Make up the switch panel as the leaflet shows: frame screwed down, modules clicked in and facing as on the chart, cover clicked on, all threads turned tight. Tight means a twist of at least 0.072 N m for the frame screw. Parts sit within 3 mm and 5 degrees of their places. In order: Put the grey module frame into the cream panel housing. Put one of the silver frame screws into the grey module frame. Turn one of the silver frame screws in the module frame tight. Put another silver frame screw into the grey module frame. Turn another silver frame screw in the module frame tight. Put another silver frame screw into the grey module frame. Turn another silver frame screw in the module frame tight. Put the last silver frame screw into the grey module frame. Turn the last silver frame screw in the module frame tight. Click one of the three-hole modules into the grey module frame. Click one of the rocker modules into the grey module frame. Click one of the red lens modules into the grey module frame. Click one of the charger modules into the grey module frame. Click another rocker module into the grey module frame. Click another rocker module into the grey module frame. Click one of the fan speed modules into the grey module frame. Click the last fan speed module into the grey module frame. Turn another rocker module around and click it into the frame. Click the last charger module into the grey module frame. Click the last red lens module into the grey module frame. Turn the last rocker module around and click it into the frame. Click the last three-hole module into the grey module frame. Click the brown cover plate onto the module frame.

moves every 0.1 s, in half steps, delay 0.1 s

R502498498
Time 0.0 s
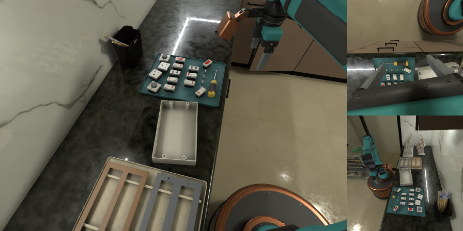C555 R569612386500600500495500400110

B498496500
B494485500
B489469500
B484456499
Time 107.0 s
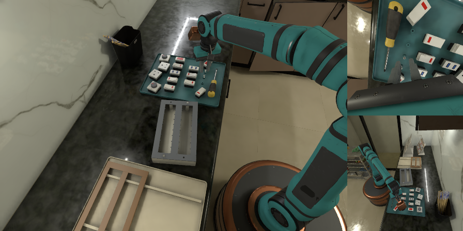C555 R531662423500600500403500475022

R502532499
hold
hold
R502498499500500500478
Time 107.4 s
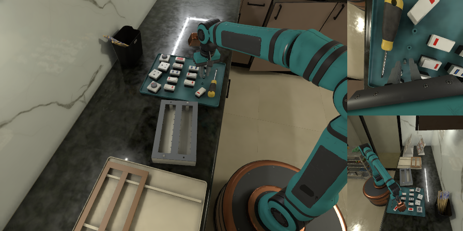C555 R532668423500600500403500475022

hold
hold
hold
hold
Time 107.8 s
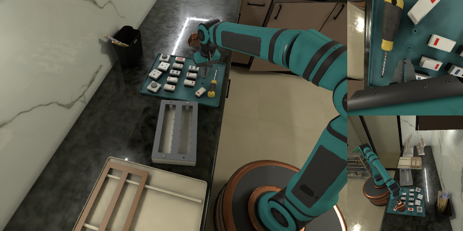C555 R532668423500600500403500475007

hold
R501468498
R498438493502496501500
R485410479502482501500
R471404461502462501500
R454422443500438500500
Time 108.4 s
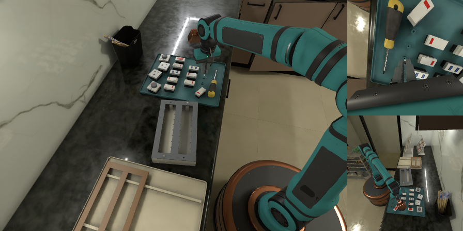C555 R530659422500600500405500470007

R446448432500418500500
R440474429498408499500
R440488426499402502500
R439494427499402502500
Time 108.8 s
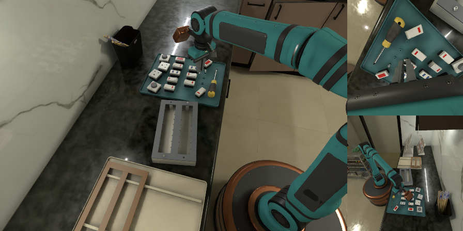C555 R521651412501600501427501432007

R439498426499400501500
R439498426498402501500
R438498426498402501500
R439498426498402501500
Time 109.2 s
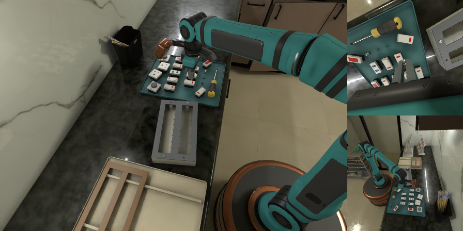C555 R511651400500600500475501403007

R439498424498400500500
R436498423498402500500
R435500422500406502500
R436504423500426502500
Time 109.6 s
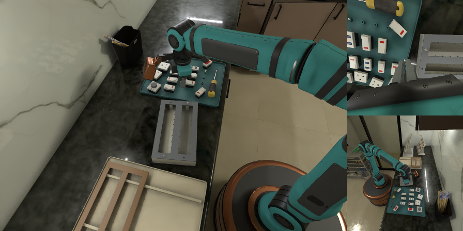C555 R501651388501600500530500405007

R444508429499448502500
R458516447497472501500
R474522465
R488520482
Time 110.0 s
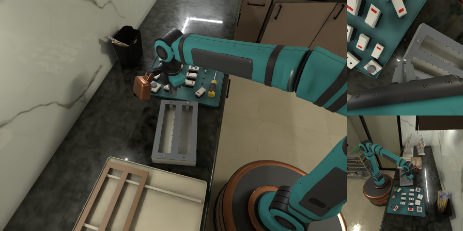C555 R492652377500600500556500417007

R496510492500498500500
hold
hold
hold
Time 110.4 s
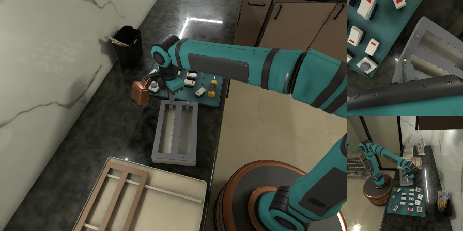C555 R491655376500600500557500418007

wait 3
R501500498
R502504497
R504508498
R504510498
R503510500
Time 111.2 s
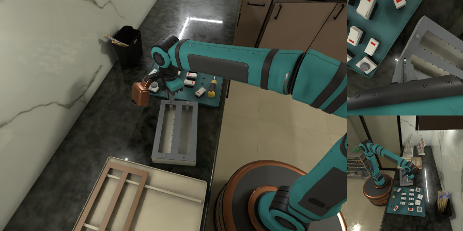C555 R491656376500600500557500418007

R501512498
R501512498
R502512497
R502510497
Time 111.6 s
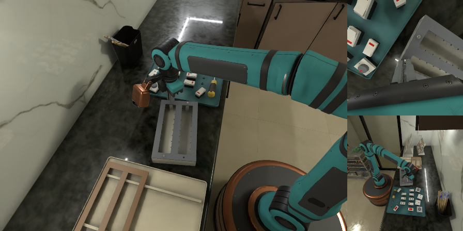C555 R491658376500600500557500418007

R501510498
R501508498
hold
R501494498
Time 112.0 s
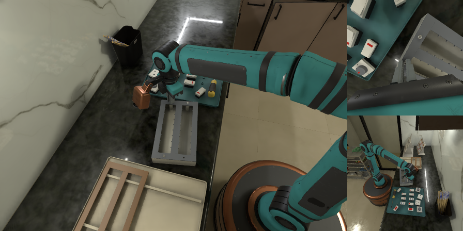C555 R491660376500600500557500418007

hold
hold
hold
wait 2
R502494497500544500500
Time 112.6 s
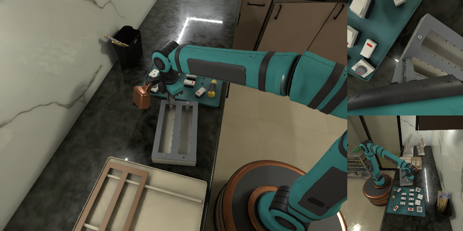C555 R491660376500600500557500418007

R502496497500590500500
R502498497502626501500
R503498499502638501500
R502498499502640500500
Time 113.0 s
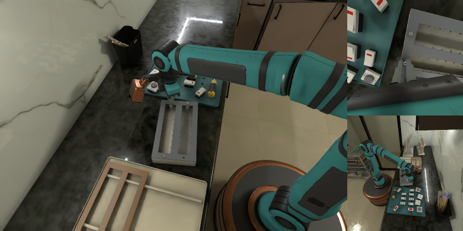C555 R491660376500600500513500401007

R502496498500642500500
R502498498500642500500
R501498497502642499500
R502498499502640499500
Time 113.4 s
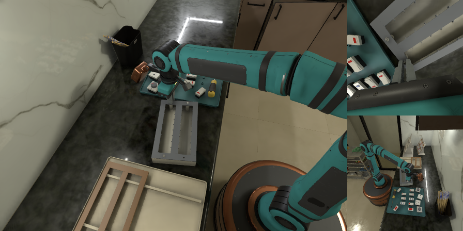C555 R491660376500600499438499421007

R501496499501640499500
R501496498500640500500
R501498498500642500500
R502498498502642500500
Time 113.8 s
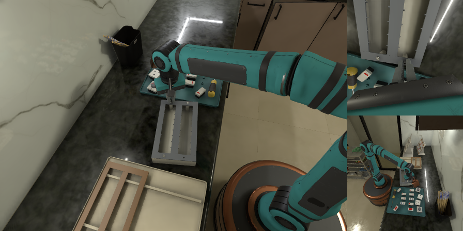C555 R491660376500600499401500489007

R502498498502642498500
R502496498500642498500
R501498497500642500500
R501498497500642500500
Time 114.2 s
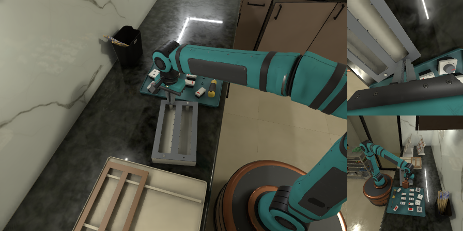C555 R491660376500600500423500564007

R503498497500640500500
R502496497500640500500
R501496496498640499500
R502496498498634500500
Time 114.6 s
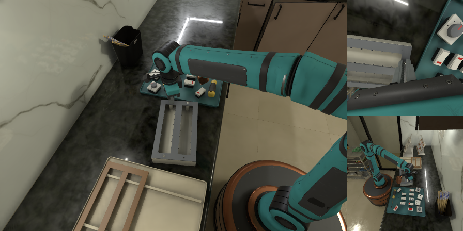C555 R491660376500600501492499600007

R502496498498598500500
hold
hold
hold
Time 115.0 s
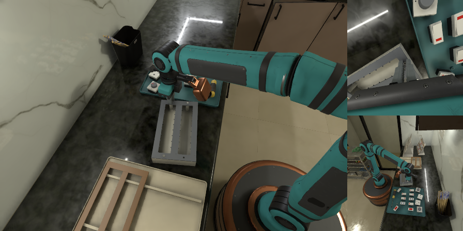C555 R491660376500600500543500590007

hold
hold
R501496497500500500511
hold
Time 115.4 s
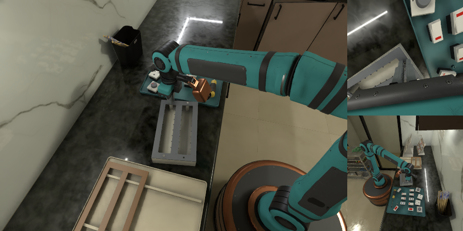C555 R491660376500600500544500590017

hold
hold
R502498499500476500500
R502498499500434500500
R502498499500392500500
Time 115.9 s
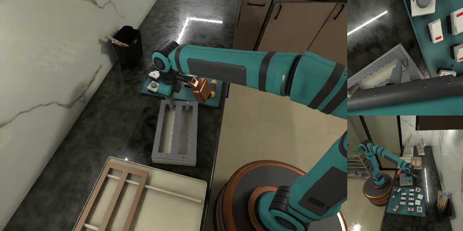C555 R491660376500600500539500592018

R502500499500368500500
R502500498500358502500
R502500498500356502500
R502500498502356500500
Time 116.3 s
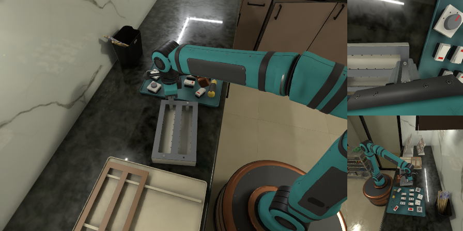C555 R491660376500600499468501595018

R503498499502356501500
R501498498502356501500
R503498497500356500500
R502498496500356500500
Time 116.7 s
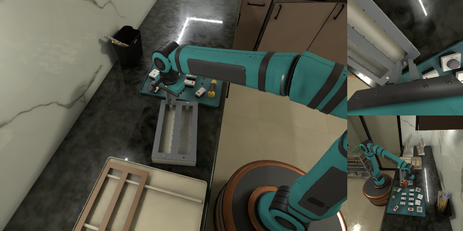C555 R491660376500600500409500542018

R501498497501356502500
R502496498500356502500
R502496498500356502500
R502496499500356500500
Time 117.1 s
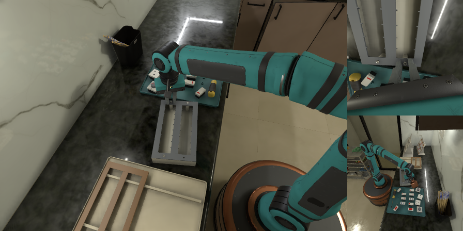C555 R491660376500600500407500462018

R501498498500356500500
R501498498500356500500
R502498499498356501500
R502496499499356503500
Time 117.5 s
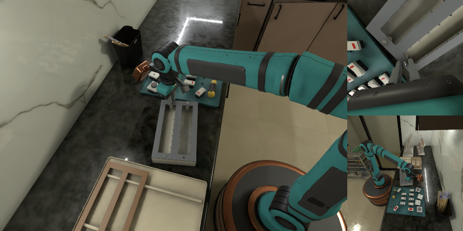C555 R491661376501600500464501407018

R502496499499356502500
R502496498500356500500
R502498498500356500500
R501498498500356500500
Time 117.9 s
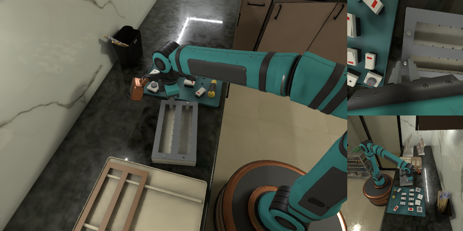C555 R491660376500600500543500410018

R501498498500358500500
R501496499500358500500
R503496498499356498500
R501498497499356498500
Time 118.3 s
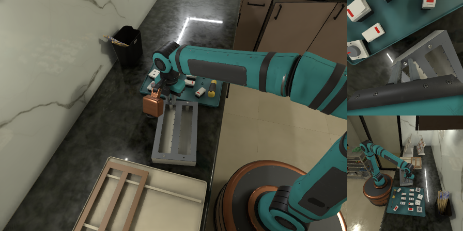C555 R491660376499600500595501469018

R502498498500356498500
R502498498500362500500
R502496498500398500500
R503496499500442500500
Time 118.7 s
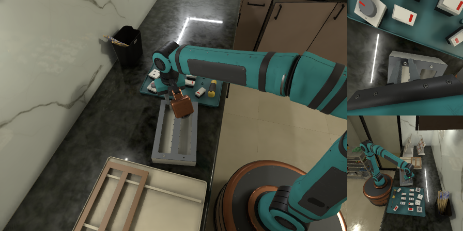C555 R491661376500600500588500547018

hold
R501498498501494498500
hold
hold
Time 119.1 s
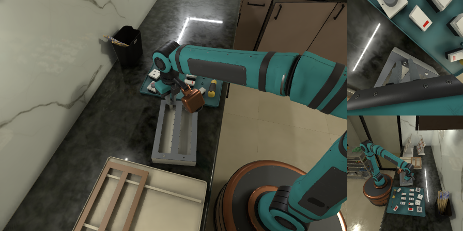C555 R491660376500600500579500561018

R501498498500500500482
hold
hold
hold
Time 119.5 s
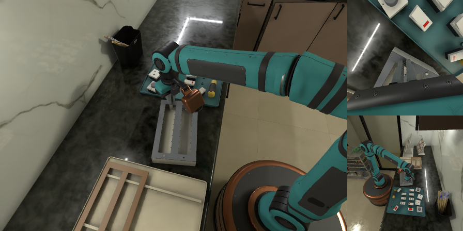C555 R491661376500600500579500561008

R501496498502522501500
R501496498502564501500
R501496498500606500500
R501496498500630500500
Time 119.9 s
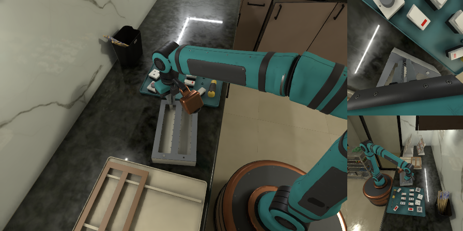C555 R491661376500600500589500546008

R501496498499640502500
R502496498502642502500
R502496498500644502500
R502496498500644502500
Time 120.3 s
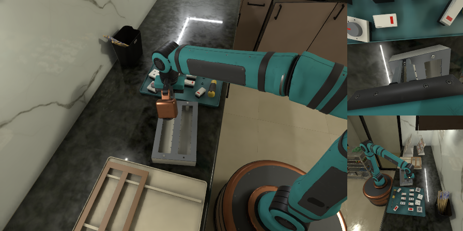C555 R491661376500600500595500469008

R502496499501644502500
R502496499501644502500
R501496499501644501500
R501496498502644501500
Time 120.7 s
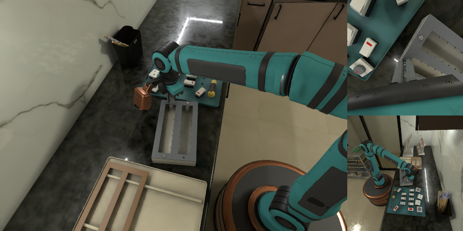C555 R491661376500600499543500410008

R503496499502644501500
R502496498502644500500
R502496498502644500500
R501496498502644499500
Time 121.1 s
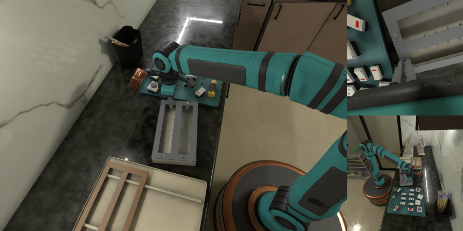C555 R491661376500600500464500407008

R502496499502644499500
R502496499500644500500
R501496498500644500500
R501496498500644500500
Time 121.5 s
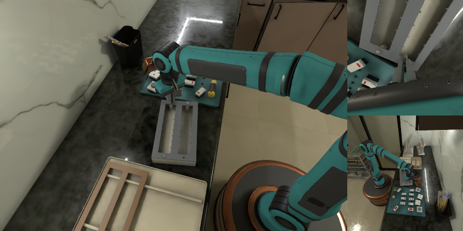C555 R491661376499600500407499463008

R502496499501642498500
R502496498500642498500
R502496498500644498500
R501496497500644500500
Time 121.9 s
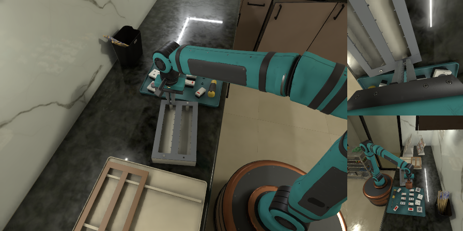C555 R491661376500600500409500541008

R501496497500644500500
R501496499500644500500
R501496498498644499500
R501496498498644499500
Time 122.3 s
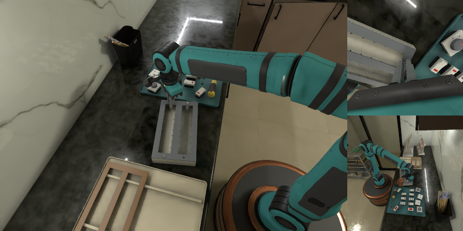C555 R491661376500600501468499595008

R502496498498640500500
R502496498500608500500
hold
hold
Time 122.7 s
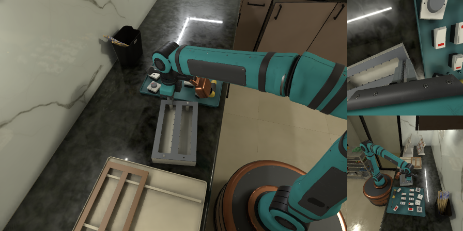C555 R491661376500600500539500592008

hold
R501496497500502500500
hold
hold
hold
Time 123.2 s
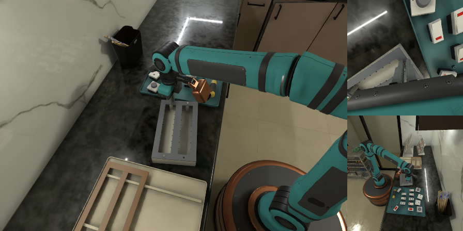C555 R491661376500600500544500590008

R502496499500500500510
hold
hold
hold
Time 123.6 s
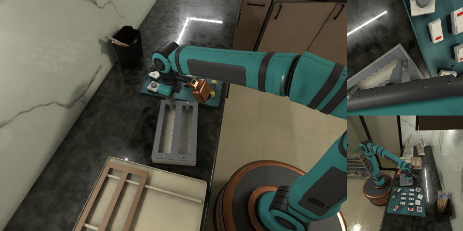C555 R491661376500600500544500590018

R501496497500482500500
R501496497500440500500
R501498497500396500500
R501498497501368502500
R502498498500356502500
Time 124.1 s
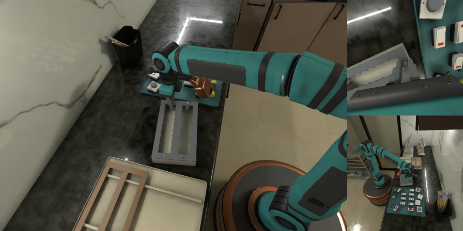C555 R491660376500600500510500599018

R502498498500354500500
R502498498500352500500
R503498499500352500500
R501498498502352501500
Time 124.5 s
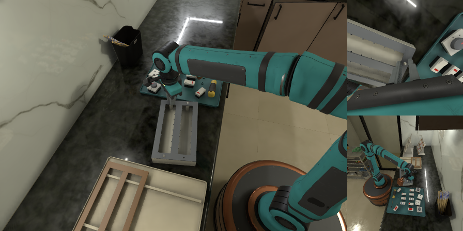C555 R491661376500600500434500575018

R503496497501354501500
R503496498501354502500
R503496497500354500500
R502498498500352500500
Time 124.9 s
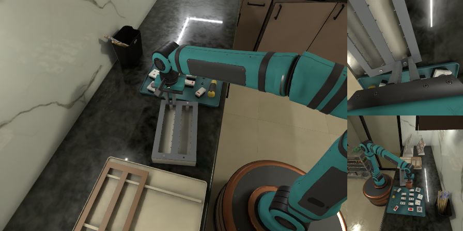C555 R491661376500600500400500502018

R500498498500352500500
R501498498499352502500
R503496499499354502500
R503496500499354502500
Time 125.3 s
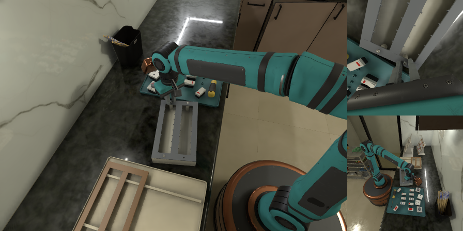C555 R491661376501600500432500427018

R502496499500354500500
R502498499500352500500
R501498498500352500500
R502498498498352500500
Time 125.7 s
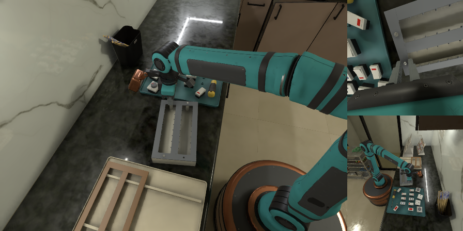C555 R491661376500600501508501400018

R502496498498354502500
R501496498497354501500
R501496498500354500500
R501498499500352500500
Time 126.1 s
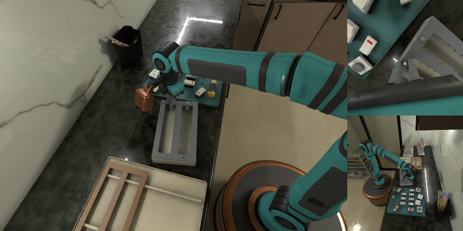C555 R491661376500600500579500439018

R502498499500352500500
R502498499500352500500
R502498498500354500500
R502498498500370498500
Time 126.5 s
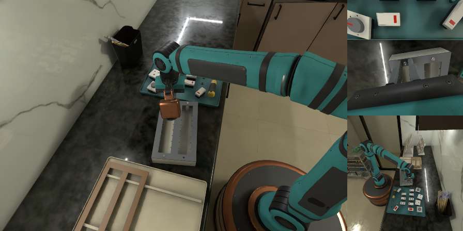C555 R491661376499600500598501518018

R502496499501414498500
R501496498501456498500
hold
hold
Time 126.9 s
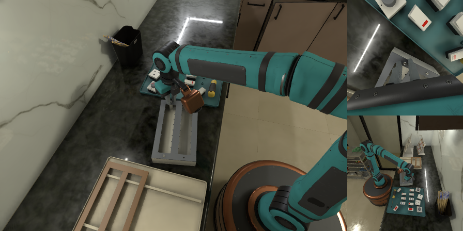C555 R491661376500600500579500561018

hold
R501498498500502500482
hold
hold
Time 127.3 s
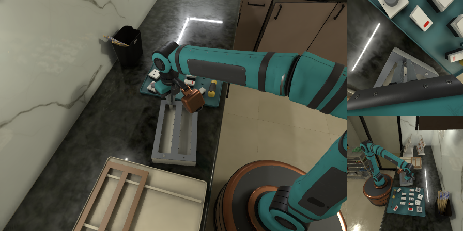C555 R491661376500600500579500561008

hold
R501498498500502500500
R501498498500536500500
R501498498500580500500
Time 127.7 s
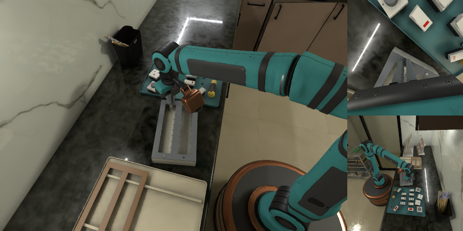C555 R491661376500600500581500558008

R501498498502618501500
R501498498502636501500
R503498499501642503500
R502498498500644502500
